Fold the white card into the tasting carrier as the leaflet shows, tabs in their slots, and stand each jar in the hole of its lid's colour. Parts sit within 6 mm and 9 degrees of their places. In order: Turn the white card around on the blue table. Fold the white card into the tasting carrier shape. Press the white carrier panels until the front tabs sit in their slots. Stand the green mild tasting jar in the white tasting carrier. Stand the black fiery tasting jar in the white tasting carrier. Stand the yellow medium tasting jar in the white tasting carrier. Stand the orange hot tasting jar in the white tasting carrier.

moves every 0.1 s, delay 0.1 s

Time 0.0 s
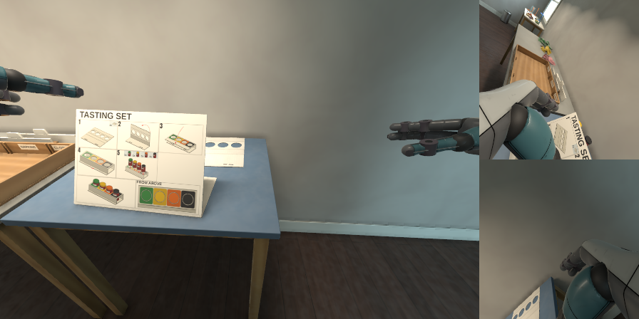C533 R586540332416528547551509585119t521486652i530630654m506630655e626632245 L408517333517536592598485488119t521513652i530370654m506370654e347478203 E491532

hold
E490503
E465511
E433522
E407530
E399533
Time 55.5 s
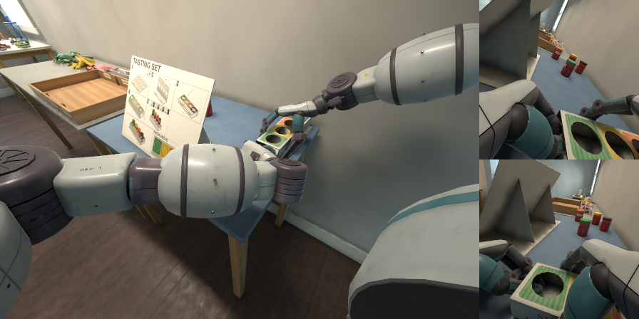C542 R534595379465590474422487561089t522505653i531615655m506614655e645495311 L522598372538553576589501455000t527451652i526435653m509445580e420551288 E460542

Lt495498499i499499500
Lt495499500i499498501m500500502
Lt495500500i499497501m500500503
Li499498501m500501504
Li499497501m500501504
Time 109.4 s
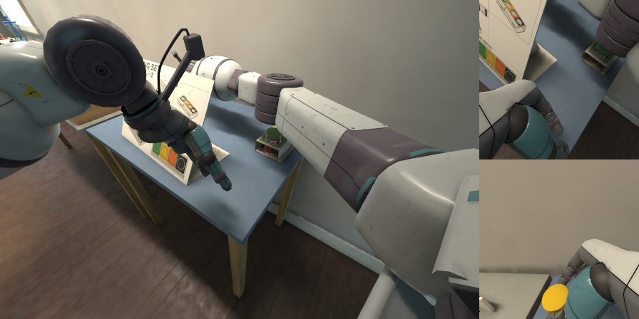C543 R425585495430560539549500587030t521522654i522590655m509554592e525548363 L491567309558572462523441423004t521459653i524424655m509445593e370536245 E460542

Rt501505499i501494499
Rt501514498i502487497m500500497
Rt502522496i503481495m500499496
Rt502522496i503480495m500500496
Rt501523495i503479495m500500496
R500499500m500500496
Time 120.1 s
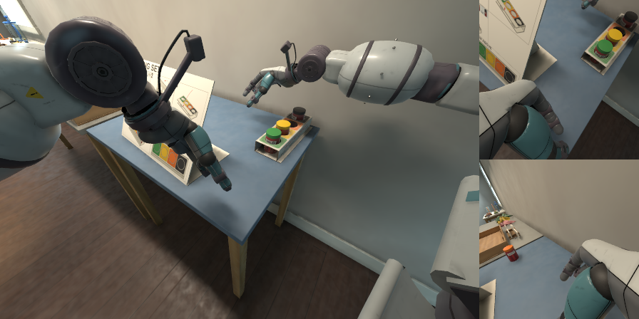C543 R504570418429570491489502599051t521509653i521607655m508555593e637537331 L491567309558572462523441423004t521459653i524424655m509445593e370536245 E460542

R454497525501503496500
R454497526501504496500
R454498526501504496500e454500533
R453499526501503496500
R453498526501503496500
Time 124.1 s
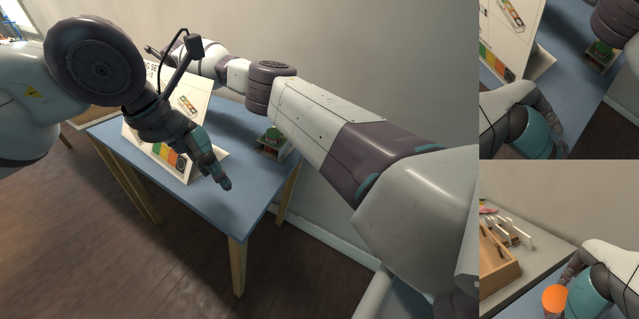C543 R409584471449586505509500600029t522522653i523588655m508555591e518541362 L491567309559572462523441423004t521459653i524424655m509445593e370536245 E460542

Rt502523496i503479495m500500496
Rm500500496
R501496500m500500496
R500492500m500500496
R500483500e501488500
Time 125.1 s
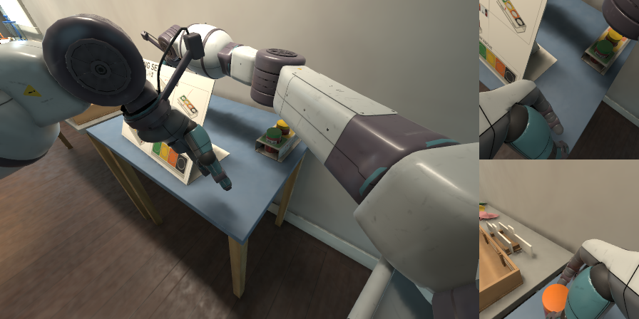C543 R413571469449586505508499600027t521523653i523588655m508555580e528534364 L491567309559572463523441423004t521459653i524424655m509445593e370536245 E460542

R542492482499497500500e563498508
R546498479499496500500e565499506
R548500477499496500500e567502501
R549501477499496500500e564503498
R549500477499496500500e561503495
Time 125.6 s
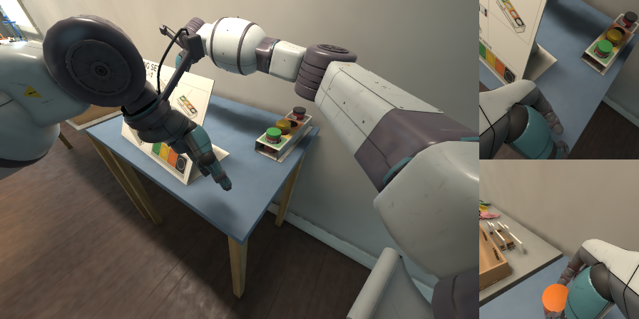C543 R435568458448586503503499600028t521523653i523588655m508556578e562534366 L491567309559572463523441423004t521459653i524424655m509445593e370536245 E460542

R549500477499496500500e557503493
R549500477498496500500e555502490
R549500478498495500500e554500487
R549500478499495500500
R549500477499496500500
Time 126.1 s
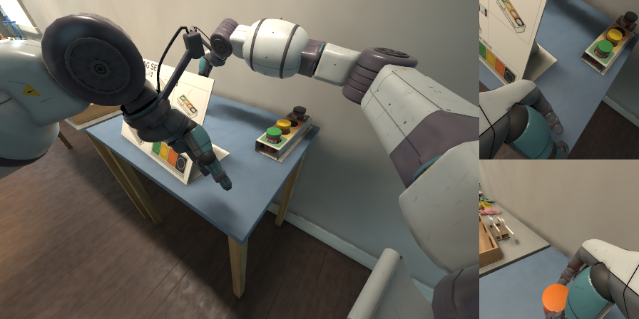C543 R460568446448585499497499600028t521523653i523588655m508556578e592535360 L491566309559572463523441423004t521459653i524424655m509445593e370536245 E460542

R549500477499496499500
R549499478499496499500
R548501478499496500500
R548501477499496500500e545498474
R549500477499496500500e545497471
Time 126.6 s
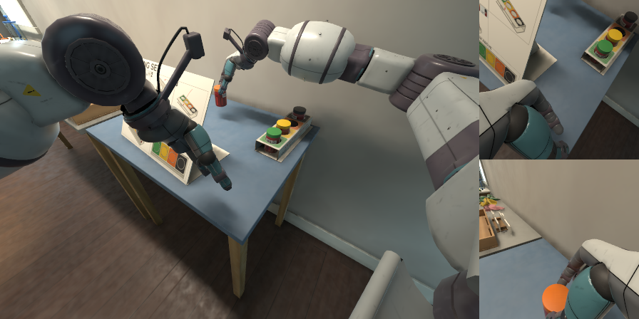C543 R486568434449586496491499600028t521523653i523588655m508556578e617536347 L491567309559572463523441423004t521459653i524424655m509445593e370536245 E460542

R549499478499496500500
R549500478499496500500
R549499478499496500500
R550500478499496500500
R549500477499496500500
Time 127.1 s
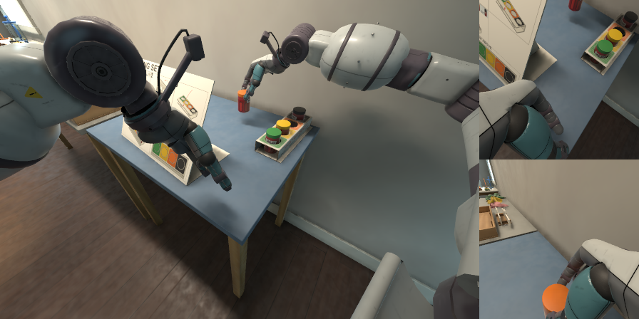C543 R511568422449586493485499599028t521523653i523588655m508556578e638536330 L491567309559572462523441423004t521459653i524424655m509445593e370536245 E460542

R549500477499496500500e535500462
R549500478499496500500e532503461
R549500478499496500500t504522496
R548500478499496500500
R544500480499496500500
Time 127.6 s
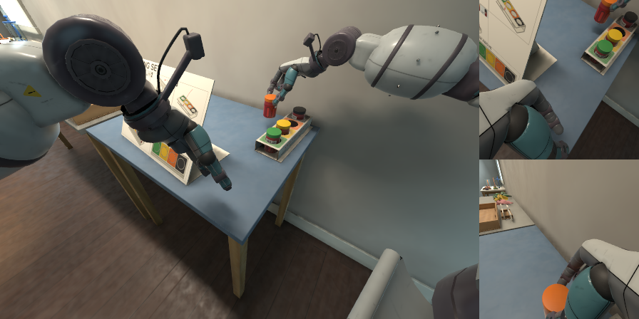C543 R536568409450586489478499598028t522523653i523588655m508556578e655536308 L491567309559572463523441423004t521459653i524424655m509445593e370536245 E460542

R537499483
R526500488500498500500
R517500493
R509500497499499500500
hold
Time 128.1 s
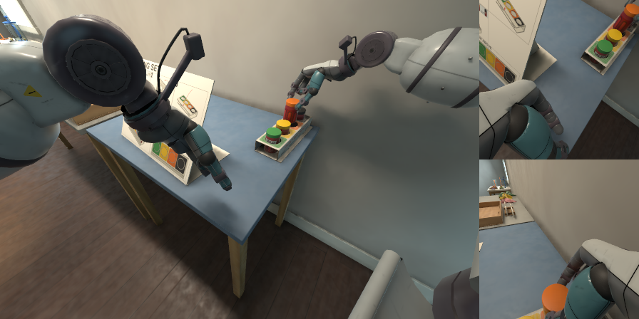C543 R551568402450586488475499597028t522523653i523588655m508556578e660536297 L491567309559572462523441423004t521459653i524424655m509445593e370536245 E460542

hold
hold
R500501500
R500503499
R501506499e501504498
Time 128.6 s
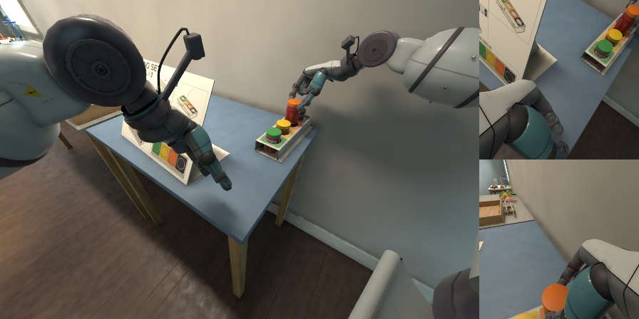C543 R551569402450585487475500597028t523523653i523588655m508556578e661535297 L491567309559572462523441423004t521459653i524424655m509445593e370536245 E460542

R501509500
R501513500
R500517500
R500520500t501522496
R500519500
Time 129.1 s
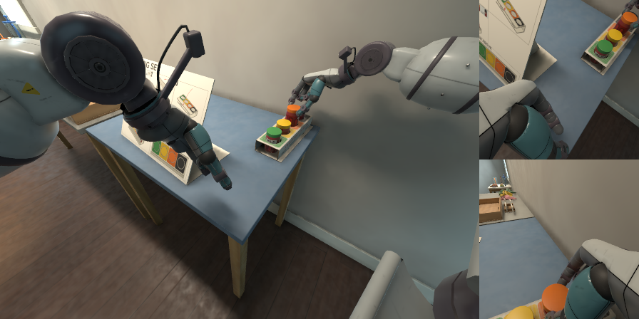C543 R552576402450586487475500597028t522523653i523588655m508556578e661535296 L491566309559572463523441423004t521459653i524424655m509445593e370535245 E460542

R500516500
R500513499
R500508500
R501503500
hold
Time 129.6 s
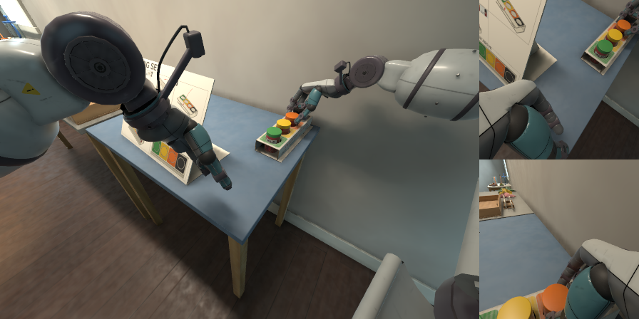C543 R552582402450585487475500597028t522523653i523588655m508556578e661535296 L491566309559572463523441423004t521459653i524424655m509445593e370535245 E460542

R500502500
hold
hold
R500500500
hold
hold
hold
R500499500
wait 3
R500500500t502516497i502485497
Rt500505499i500496499
Rt500499500i500501500
hold
Rt500499500
Ri500501500
Rt500497500i499503500
Rt500494500i499509500m500499505
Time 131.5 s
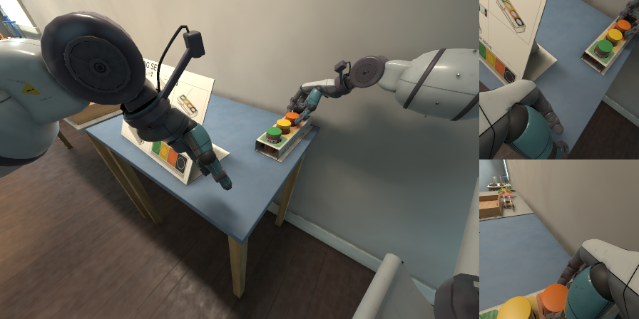C543 R552582402450585487475500597032t522521653i522591655m508556578e661535296 L491566309559572462523441423004t521459653i524424655m509445593e370535245 E460542

Rt500491500i499511500m500498509
Rt500494500m500498509
Rt500498500m500500508
Rm500501505
Rm500501504
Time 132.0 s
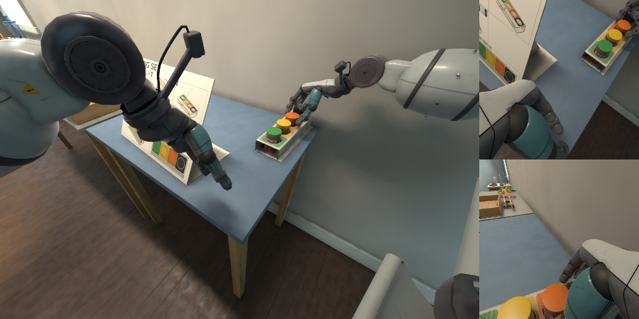C543 R552582402450585487475500597044t522513653i521602655m508554590e661535296 L491566309559572462523441423004t521459653i524424655m509445593e370535245 E460542

hold
hold
R501498500
R502494501
R505487501
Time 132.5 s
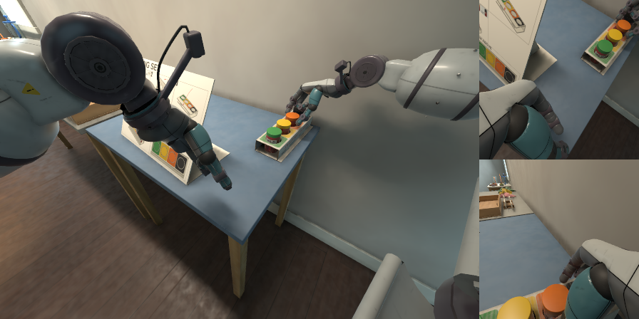C543 R552581402450585487475500597044t522513653i521602655m508554593e661535296 L491566309559572462523441423004t521459653i524424655m509445593e370535245 E460542

R506480501
R507473499
R507468496
R506464490e503502493
R504462485e503505493
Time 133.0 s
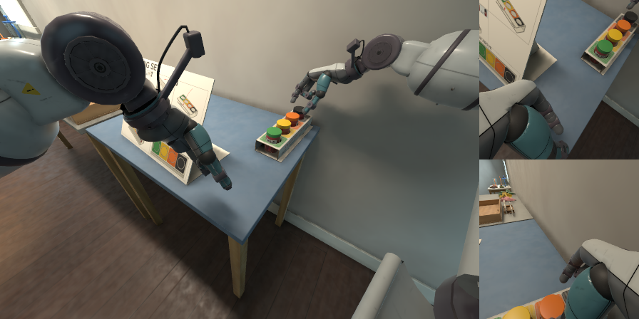C543 R556566400450585487475500597044t522513653i521602655m508554593e662534293 L491566309559572462523441423004t521459653i524424655m509445593e370535245 E460542

R503464482
R501468482
R500477486
R500485491
R500494496
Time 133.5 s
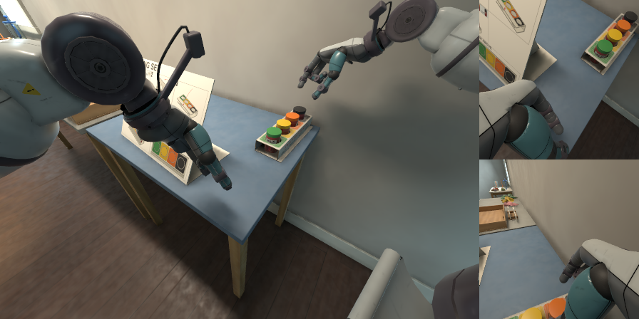C543 R556552393450586487475500597044t522513653i521602655m508554593e664535290 L491566309559572462523441423004t521459653i524424655m509445593e370536245 E460542

hold
hold
Lt501501500i500499500
Lt500505500i499495500
Lt500508500i499492500
Lt500510500i499490500
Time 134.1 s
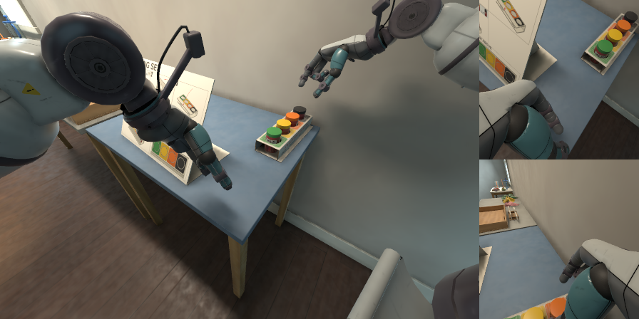C543 R556551392450586487475500597044t522513653i521602655m508554593e664535290 L491566309559572462523441423009t521462653i523421655m509445593e370535245 E460542

Lt501511500i499490500
Lt500511500i498489500
Lt500511500i499489500
Lt500512500i499489499
Lt500509500i500492500
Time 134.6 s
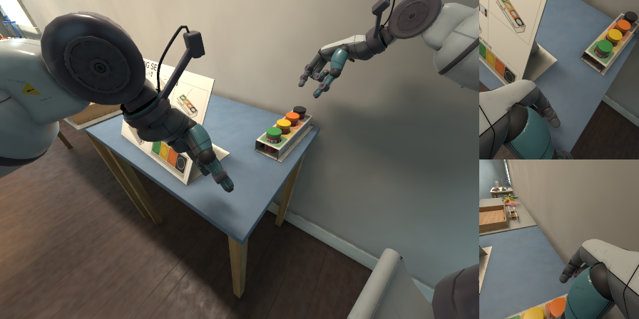C543 R556551392450586487475500597044t522513653i521602655m508554593e664535290 L491566309559572462523441423034t521479653i521404655m509445593e370535245 E460542

Li500495500
Li500498500
hold
hold
hold
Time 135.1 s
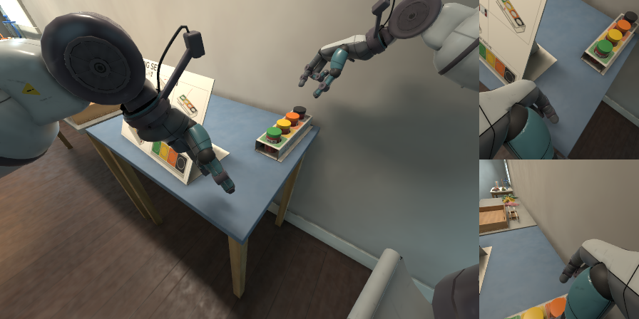C543 R556551392450586487475500597044t522513653i521602655m508554593e664535290 L491566309559572462523441423045t521486653i521398655m509445593e370535245 E460542

hold
hold
hold
hold
hold
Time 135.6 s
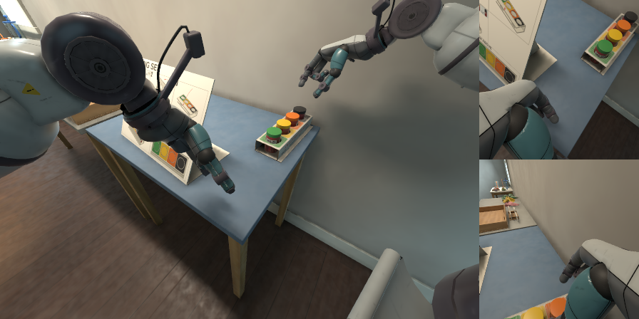C543 R556551392450586487475500597044t522513653i521602655m508554593e664535290 L491566309559572462523441423045t521486653i521398655m509445593e370535245 E460542

done
